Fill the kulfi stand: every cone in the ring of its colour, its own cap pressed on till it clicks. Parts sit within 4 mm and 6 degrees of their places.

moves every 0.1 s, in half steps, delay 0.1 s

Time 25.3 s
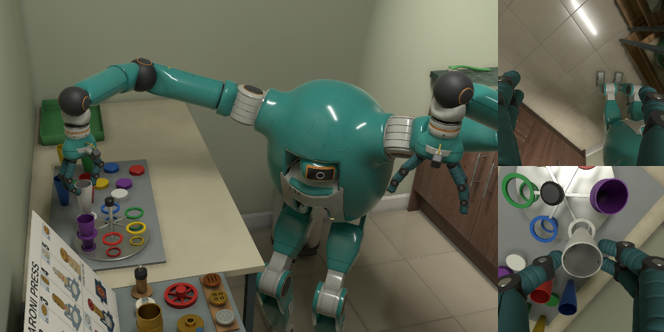C529 R401695561500600500436500423037t500472645i512527646m488527647e429644630 L600653497500600499409500541126t500575645i512426647m488426647e657630532

R500522500498500499500t500508498i500495499m500493498
R499538502
R499550502m500494499
R500548500t500506499i500496499
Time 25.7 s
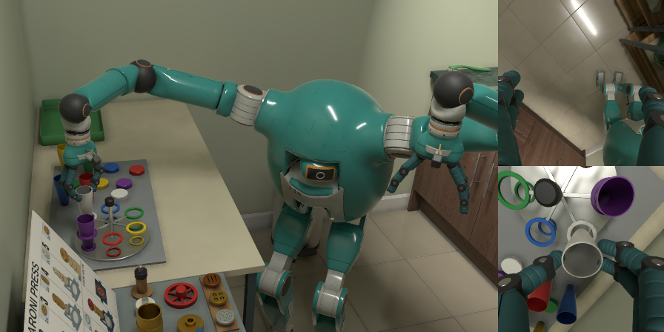C529 R400701561500600499436500423036t500473645i512526646m488526646e428645630 L600653497500600499409500541126t500575645i512426647m488426647e657630532

R500540500499500502500i500497499m500495499
R500530500t500505499
R500520500i500498500m500496499
R501514498t500504499
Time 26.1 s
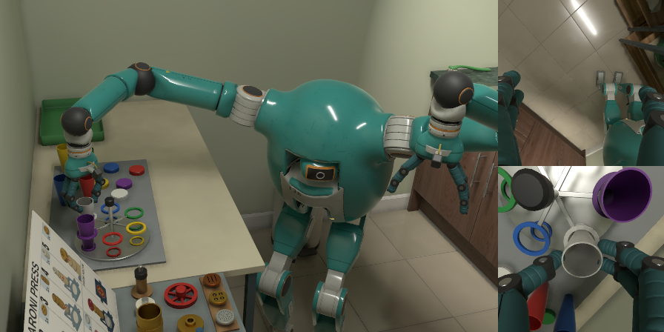C529 R400709561500600499436499423036t500473645i512526646m488526647e427647631 L600653497500600499409500541126t500575645i512426647m488426647e657630532

R501510498
Rm500496499
Rt500503499m500497499
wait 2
Rt500502500i500499500m500498500
R500500500t500501500i500501500m500500501
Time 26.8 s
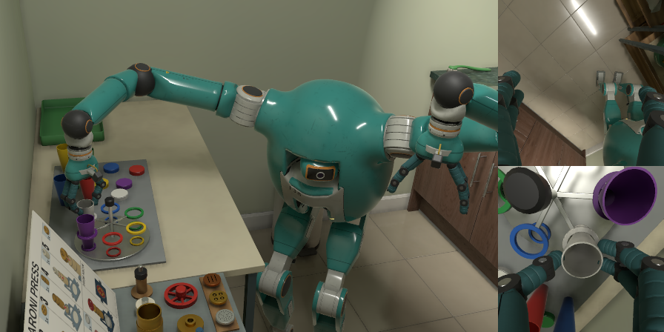C529 R401710561500600499436499423037t500472645i512526646m488527646e427648631 L600653497500600499409500541126t500575645i512426647m488426647e657630532

Rt500499500i500502500m500502500
Rt500497500i500503500m500503500
R500500500t500496500i500504500m500504500
R500494500t500494500i500506500m500506500
R500472503t500495500
R499450507500498500500m500503500
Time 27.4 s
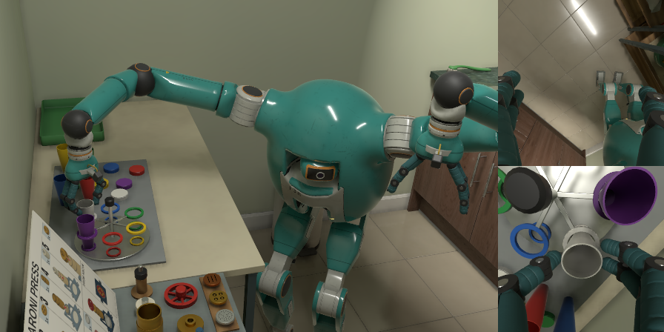C529 R401710561500600499436499423045t500469645i512531647m488531647e427648631 L600653497500600499409500541126t500575645i512426647m488426647e657630532

R493438529500492500500
R485440553501486498500
R481456576501484498500
R479478588500484500500
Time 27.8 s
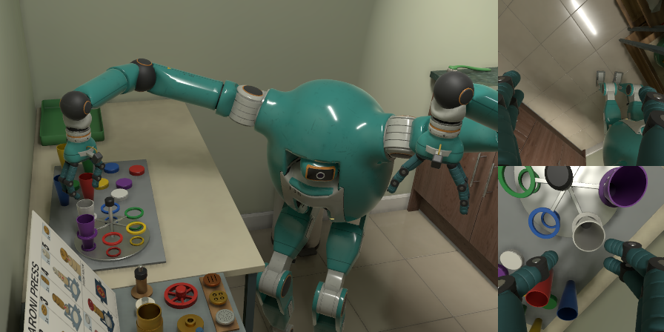C529 R399698567500600499441499419051t500465645i512534646m488534647e428646636 L600653497500600499409500541126t500575645i512426647m488426647e657630532

R478494592500486500500
R480504594503486500500
R480512594503484500500
R480518586500484500500
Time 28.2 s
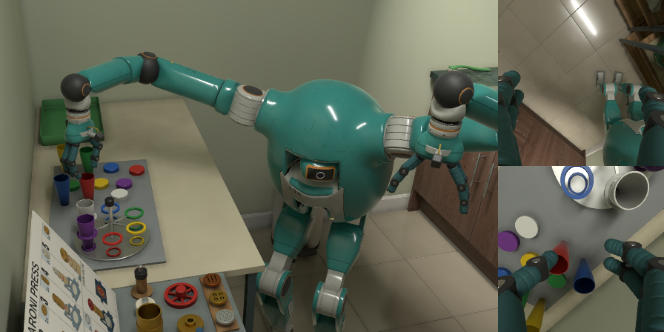C529 R394696586500600500450500413051t500465645i512534646m488534647e429646652 L600653497500600499409500541126t500575645i512426647m488426647e657630532

R486530562500488500500
R491538535
R497530513501498498500
hold
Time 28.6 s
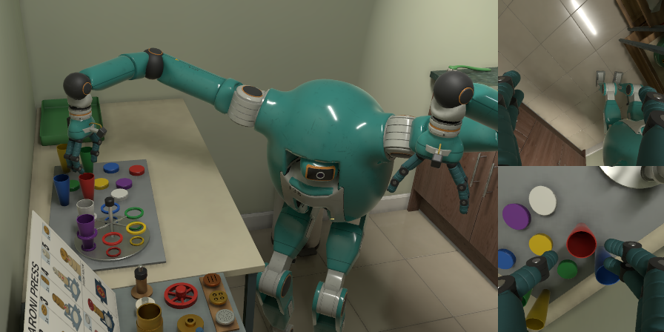C529 R391702600500600500458500409051t500465645i512534646m488534647e432646663 L600653498500600499409500541126t500575645i512426647m488426647e657630532

R498502499
hold
hold
hold
R501518498
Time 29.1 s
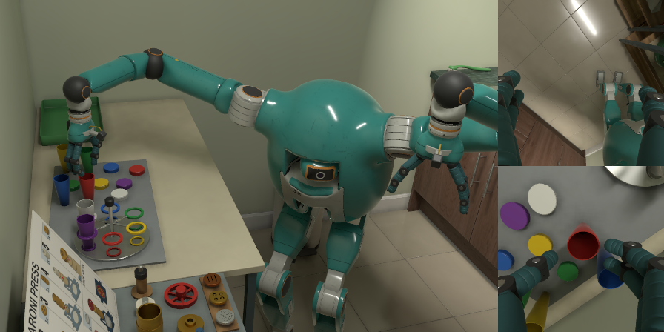C529 R391703600500600500458500409051t500465645i512534646m488534647e432646663 L600653497500600499409500541126t500575645i512426647m488426647e657630532

R501536496
R500542497
R500536497
R500520500
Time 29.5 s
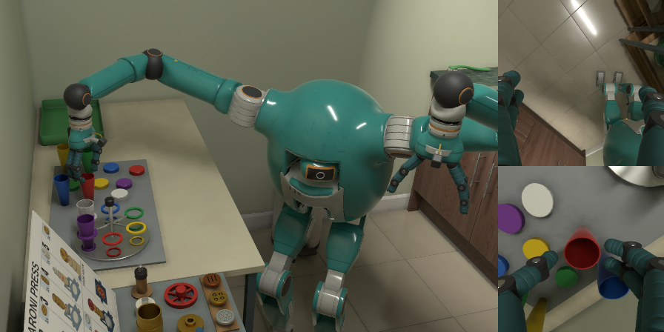C529 R391709600500600500458500409051t500465645i512534646m488534647e432647662 L600653497500600499409500541126t500575645i512426647m488426647e657630532

hold
R502500501
hold
Rt500504500i500496500m500496500
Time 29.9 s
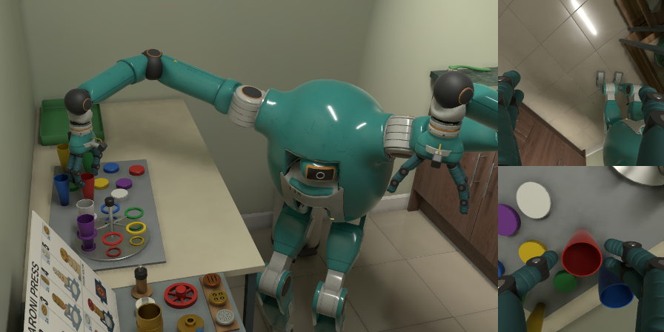C529 R391712600500600500458500409051t500465645i512534646m488534647e432647662 L600653497500600499409500541126t500575645i512426647m488426647e657630532

R500502500t500505500i500495500m500495500
Rm500495500
R501502498t500505500i500495500m500495500
Rt500504499i500497499
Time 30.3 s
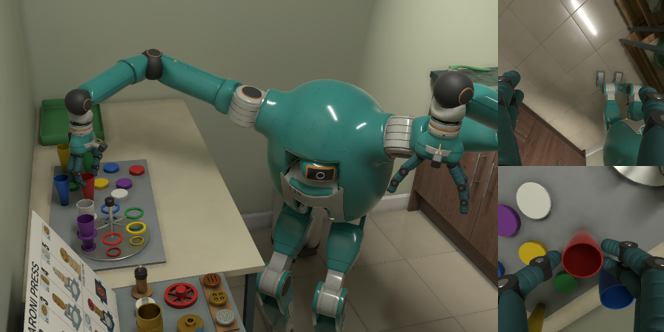C529 R391712600500600500458500409043t500470645i512530647m488529647e432647662 L600653497500600499409500541126t500575645i512426647m488426647e657630532

Rt500513497i500490498m500490498
R500494500t500519494i500486496m500485496
R500470497t500517495
R502444494t500514496i500489498
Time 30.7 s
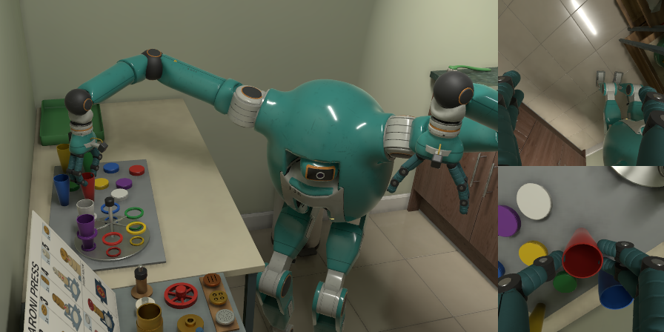C529 R391711599500600500458500409035t500474645i512525646m488527647e432647662 L600653497500600499409500541126t500575645i512426647m488426647e657630532

R509422481t500511497i500492498m500490497
R516412466t500509498i500494499m500492498
R525418447t500507498i500495499m500493498
R532430435t500505499i500496500m500494499
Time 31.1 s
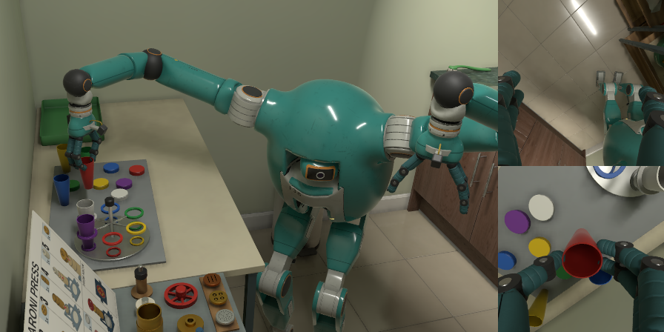C529 R394695594500600500458500409035t500474645i512525646m488527646e431646660 L600653497500600499409500541126t500575645i512426647m488426647e657630532

R537444424t500505499i500497500m500495499
R543454418t500504499m500496499
R544460413i500498499
R544462413t500503499
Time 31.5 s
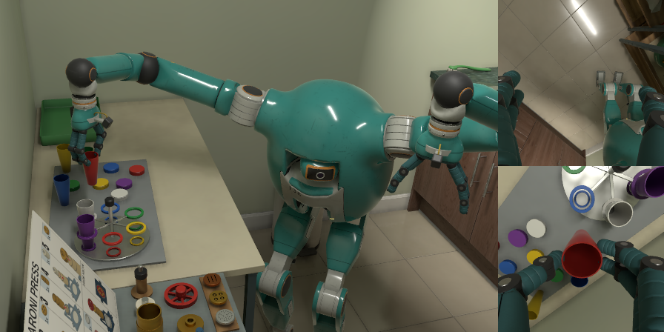C529 R402683578500600500458500409036t500473645i512525647m488527647e429645647 L600653497500600499409500541126t500575645i512426647m488426647e657630532

R544464413e503482420
R543464411t500504499e510478419
R543466411t500507499i500497500m500494499
R545478412t500508498i500496499
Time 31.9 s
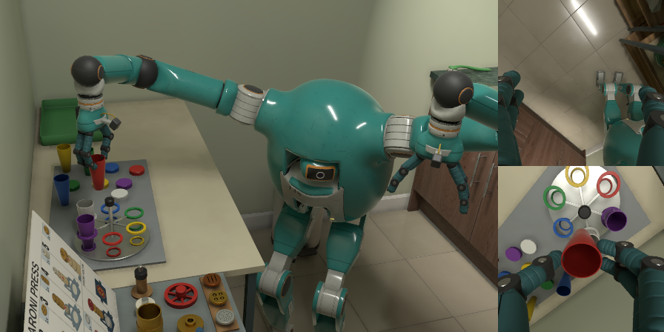C529 R412675559500600500458500409037t500472645i512525646m488527646e429641630 L600653497500600499409500541126t500575645i512426647m488426647e657629532

R542504415499498502500m500493499
R539534422t500506499m500494499
R527566444500500500500t500505499m500495499
R516584466t500504499i500497499
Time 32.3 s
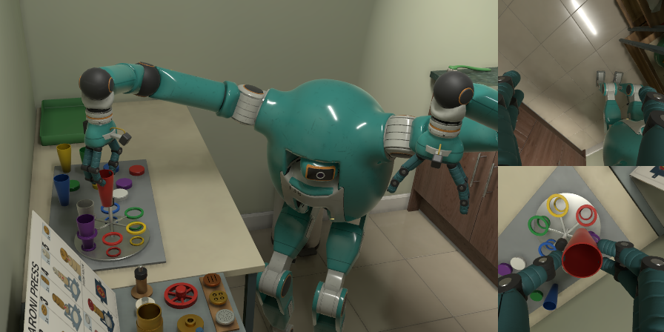C529 R421678541500600500459500409036t500473645i512525646m488527647e433641613 L600653497500600499409500541126t500575645i512426647m488426647e657630532

R507582485i500498500m500496499
R504564495t500504499e493514508
R500538500e496504507
R500514500t500503499e497506503
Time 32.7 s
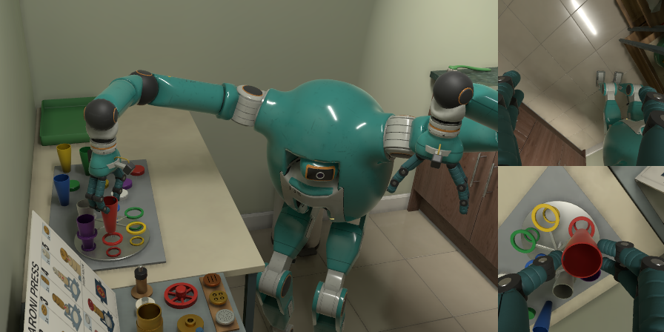C529 R422694538500600500458500409037t500473645i512526646m488527647e432646611 L600653497500600499409500541126t500575645i512426647m488426647e657630532

Re499504502
hold
Rt500504499
R500500500t500505499m500495499
R500502500t500506499i500497499
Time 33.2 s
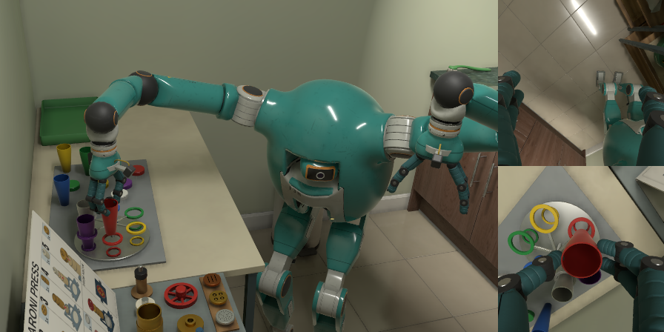C529 R422694538500600500458500409037t500472645i512525646m488527647e431647612 L600653497500600499409500541126t500575645i512426647m488426647e657630532

R500512500
R503524500497500500500t500505499
R503540500
R500550500t500504499m500496499
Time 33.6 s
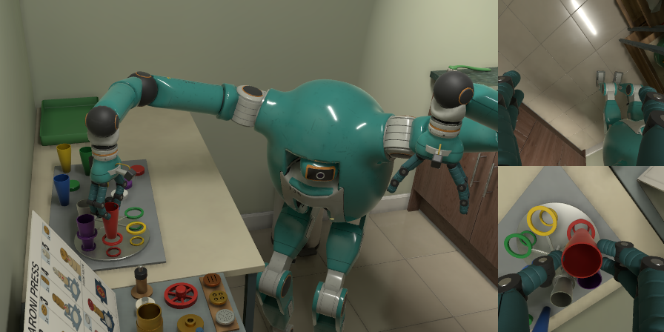C529 R423698538500600499458499409036t500473645i512525646m488527647e431648613 L600653497500600499409500541126t500575645i512426647m488426647e657630532

R500550500i500498499
R500542500
R500530500
R500520500t500505499i500497500m500495499
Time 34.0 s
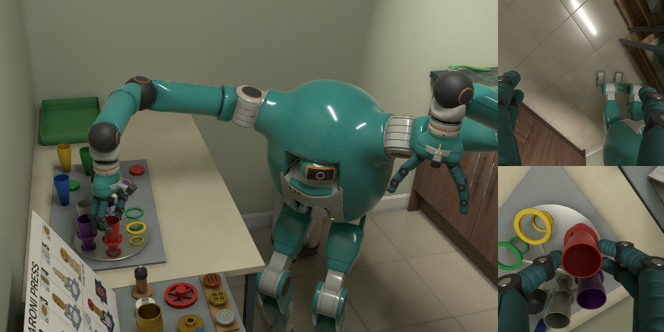C529 R423708538500600499458499409037t500473645i512526646m488527647e430651613 L600653497500600499409500541126t500575645i512426647m488426647e657630532

R500514500t500506499
R500510500i500496500m500494499
hold
Rt500504499i500497499m500496499
